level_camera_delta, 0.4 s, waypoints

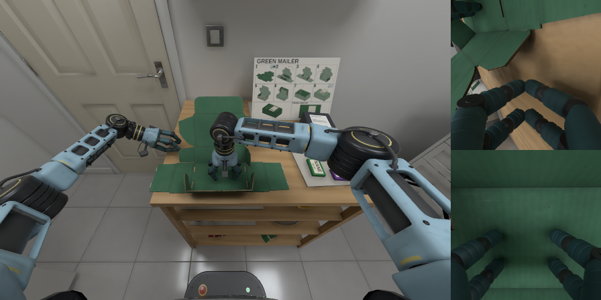R -2 485 328, 0 100 0, -100 0 -2, 50, tips 18 -33 131, 19 33 131, -19 34 131, -19 -33 131. L -207 465 461, 83 55 12, -56 81 16, 0, tips 19 5 131, 19 -8 130, -19 -8 130, -19 6 130. Base. Head 0 47. Camera 502, 0 73 68, 100 0 0

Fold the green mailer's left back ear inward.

R500508499500500501485t499502500i500497501m500499500r500498500 L514502504500499501500t500497499i500503499m500502499r500498499 B500500500 E501500
